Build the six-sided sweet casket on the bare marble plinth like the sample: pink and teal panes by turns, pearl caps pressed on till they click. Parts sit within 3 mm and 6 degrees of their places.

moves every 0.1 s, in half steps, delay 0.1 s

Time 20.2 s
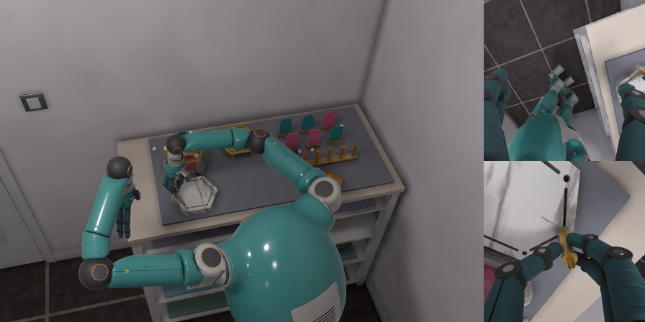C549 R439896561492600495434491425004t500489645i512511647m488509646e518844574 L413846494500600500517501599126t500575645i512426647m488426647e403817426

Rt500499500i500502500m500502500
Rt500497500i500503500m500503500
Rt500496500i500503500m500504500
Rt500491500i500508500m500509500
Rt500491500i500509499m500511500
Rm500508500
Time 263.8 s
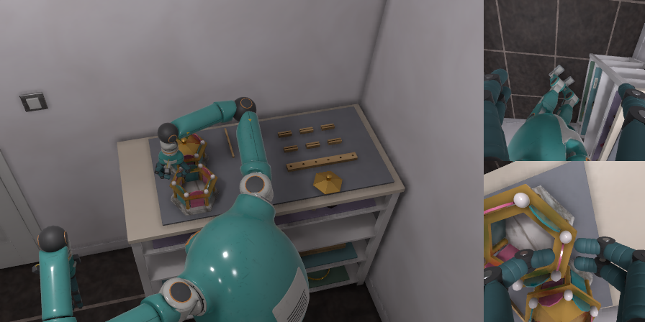C549 R439878561500600500400500503020t500481630i512518630m488518631e504827597 L379846434500600499474501597126t500575645i512426647m488426647e398817368

B500500497
B500500488
B500500474
B500500460
B501500449
B501500440
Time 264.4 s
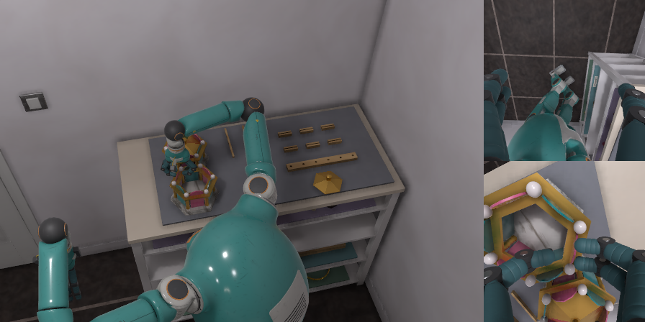C549 R446878565500600500401500510020t500481630i512518630m488518631e514827596 L377846443500600499481500598126t500575645i512426647m488426647e392817376

B501501433
B500501429
B500500426
B501500427
B501501430
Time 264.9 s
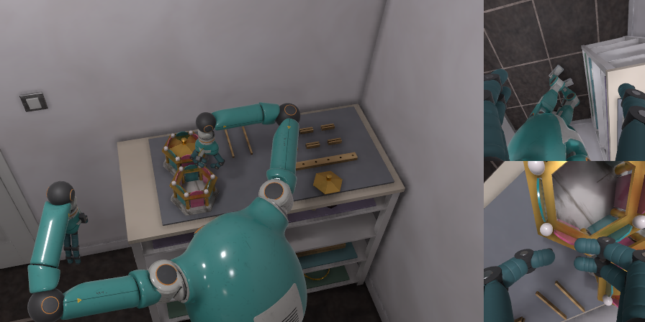C549 R474878575500600500406500535020t500481630i512518630m488518631e548827588 L376846474500600499507501600126t500575645i512426647m488426647e373817406

B501501435
B501500443
B500500454
B500500465
B500500478
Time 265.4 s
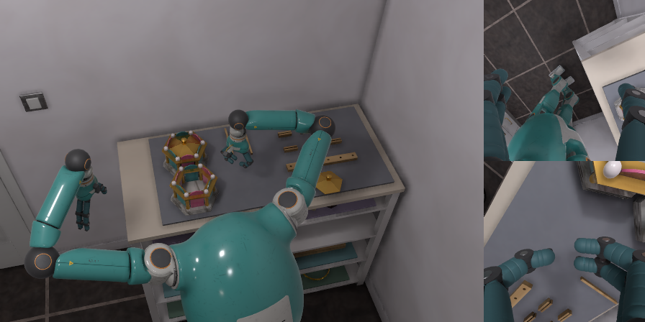C549 R501879578500600500417500556020t500481630i512518630m488518631e576827573 L382846503500600499530501595126t500575645i512426647m488426647e364817437

B500500491
hold
hold
R526506502500510500500t500492500i500508500m500508500 B500500499
R556512502500522500500t500491500m500509500
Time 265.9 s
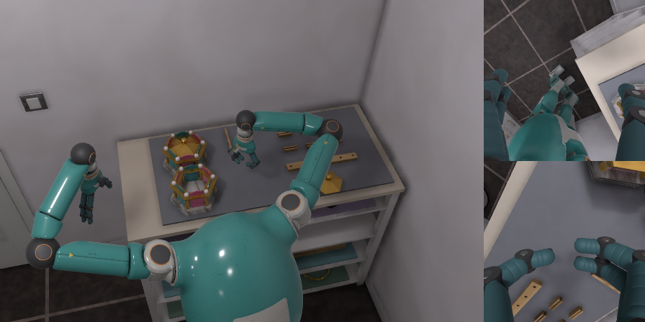C549 R506879577500600500420500559020t500481630i512518630m488518631e580827570 L384846507500600500533501594126t500575645i512426647m488426647e363817442

R577516502500530500500t500493500
R587518502500534500500
R594520504500538500500m500501500
R594520504499538498500
R594518504499538498500
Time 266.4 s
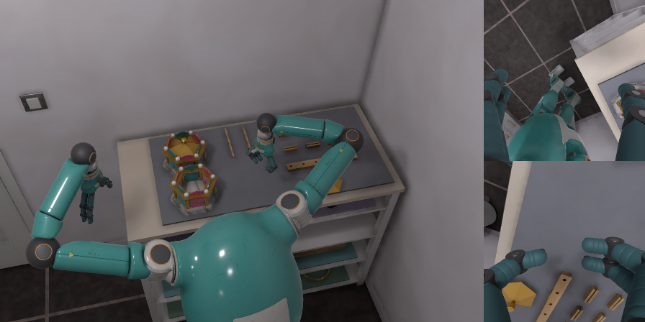C549 R526883578499600500440499580037t500473629i512526630m488526631e599826557 L384846508500600500534500594126t500575645i512426647m488426647e363817442

R594520504500538500500
R594520504500538500500
R594520504499536498500
R592518505499536498500
R592520505502538499500e526488432
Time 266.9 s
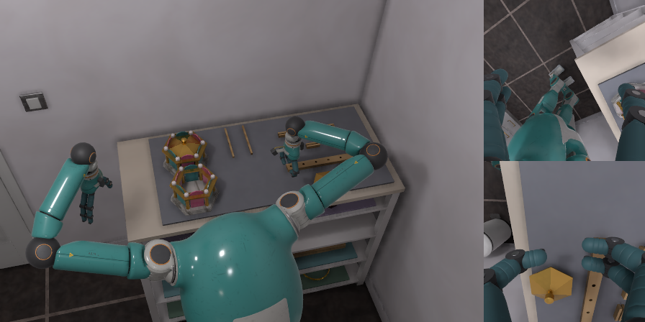C549 R553889579499600500472500596037t500473629i512526630m488526631e613822536 L384846508500600500534500594126t500575645i512426647m488426647e363817442

R594520504502538499500
R594518504500538500500
R592518505499536498500
R590520503499536498500
R575518502499530498500
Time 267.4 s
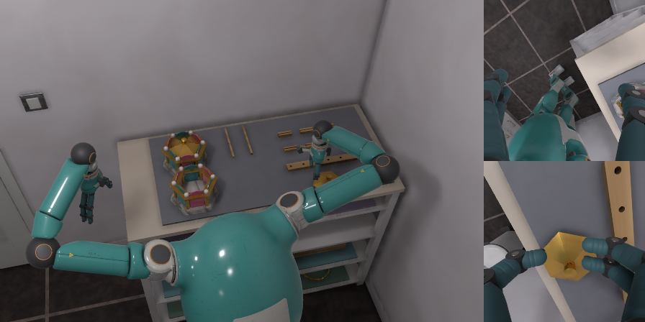C549 R578894581499600500507500600037t500473629i512526630m488526631e618818520 L384846508500600500534500594126t500575645i512426647m488426647e363817442

R554514503502522499500
R528508501
hold
R500500500499500498500
hold
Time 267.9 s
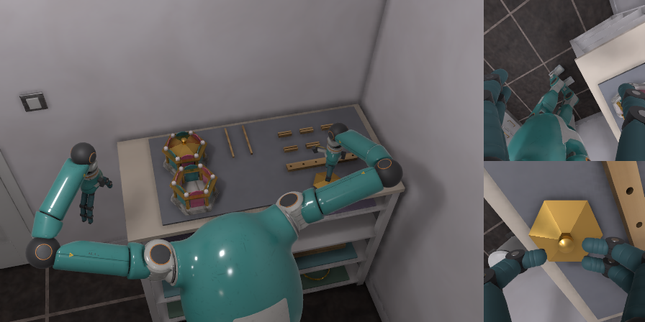C549 R590897581500600500523500597037t500473629i512526630m488526631e618817515 L384846508500600500534501594126t500575645i512426647m488426647e363817442

hold
hold
hold
R498500501
hold
R498500501
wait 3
R504520499t500509500i500492500m500491500
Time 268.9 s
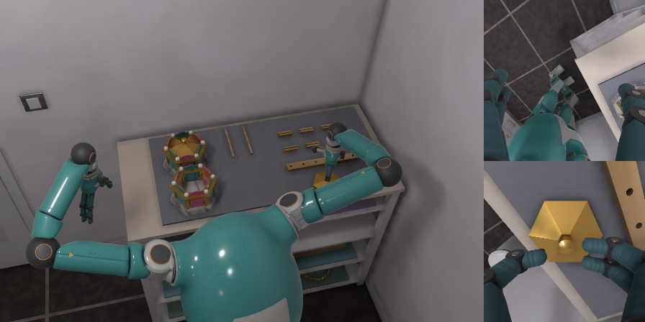C549 R590897581500600500523500597037t500473629i512526630m488526631e618817515 L384846508500600500534501594126t500575645i512426647m488426647e363817442

R508540497501500502500t500512500i500488500m500488500e502508506
R508542497t500503500i500498500m500498500e503510508
R504532499t500500499i500500499m500500499
R502520499t500498500i500497500m500496500
R499510498t500502500m500495500
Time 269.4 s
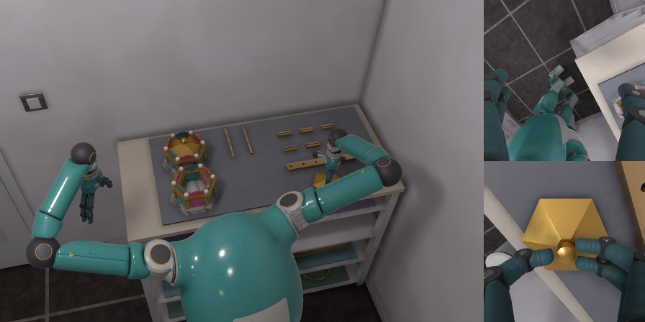C549 R591905581499600500523500597024t500479629i512520630m488520631e619818517 L384846508500600500534500594126t500575645i512426647m488426647e363817442

R500504500t500504500m500495500
Rt500505500i500497500
Rt500501499i500499499
Rt500502498i500497498m500497498
Rt500504497i500496498m500495497
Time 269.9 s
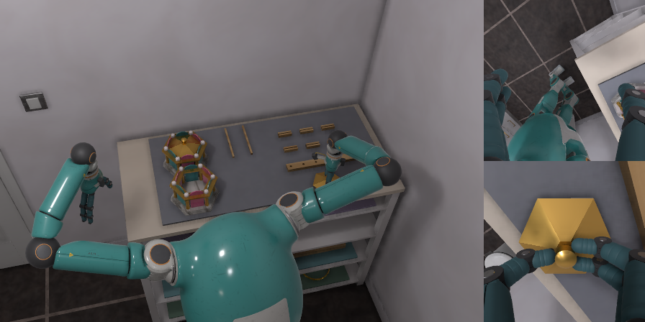C549 R591906581500600500523500597016t500482629i512516630m488515631e619818517 L384846508500600500534501594126t500575645i512426647m488426647e363817442

hold
Rt500505498i500496499m500495498
Rt500505498
Ri500496499
Rt500506498m500495499
R500496500
R500478500i500496499m500494498
R496462499t500505498
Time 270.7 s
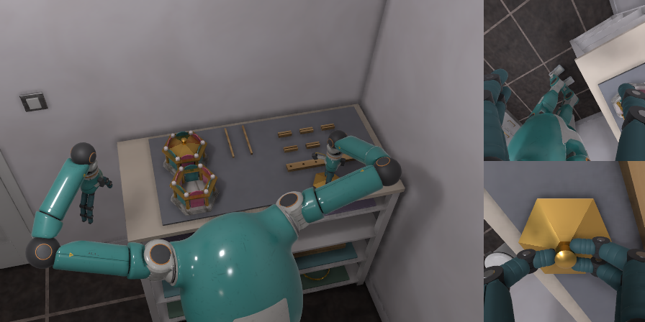C549 R591906581500600500523500597013t500484629i512514630m488514631e619818517 L384846508500600500534501594126t500575645i512426647m488426647e363817442

R473462496t500504499i500496499m500495498
R449470494t500503499i500497499m500496499
R425472491498502501500t500502499i500498499m500497499
R406472492t500502499i500499499
R397470490t500501499m500498498
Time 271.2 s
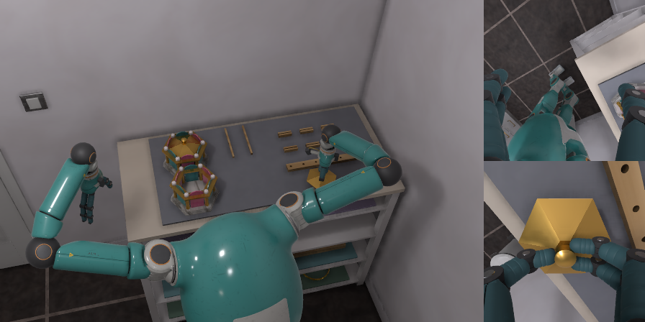C549 R581897579500600500524500597013t500483630i512514631m488514631e618818518 L384846508500600500534501594126t500575645i512426647m488426647e363817442

R397468488
R397468488i500499500m500498499
R397470488t500502499
R397470488t500503498i500498499m500497499
R395468489
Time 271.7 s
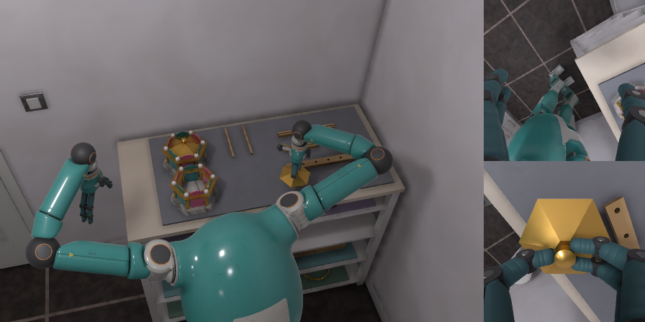C549 R553889576500600500524500597015t500482630i512514631m488514631e614821533 L384846508499600500534501594126t500575645i512426647m488426647e363817442

R397468488
R397470488t500503499e438514586
R397470488e426502582
R395468489
R397468488
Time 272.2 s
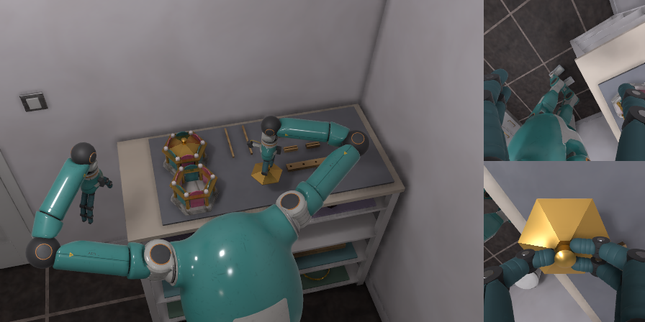C549 R525880573500600501524499597014t500483629i512514631m488514631e598825557 L384846508499600500534501594126t500575645i512426647m488426647e363817442

R397470488
R397472488
R395476489e396490543
R395484489501500502500e395490533
R392492488t500502499e393492526
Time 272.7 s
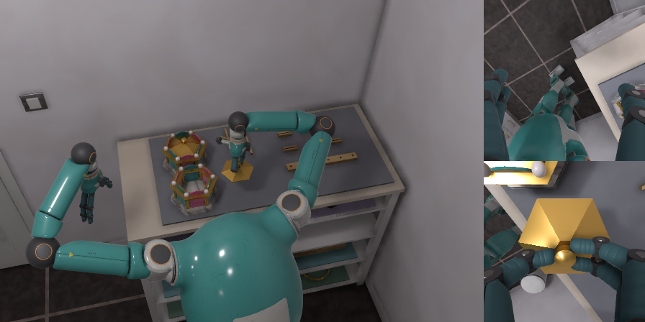C549 R496872570500600501525500597014t500483629i512514631m488514631e571825573 L384846508499600499534501594126t500575645i512426647m488426647e363817442

R392498488501502502500i500499499
R395500489
R399496490
R410500490t500503499
R434506493i500498499
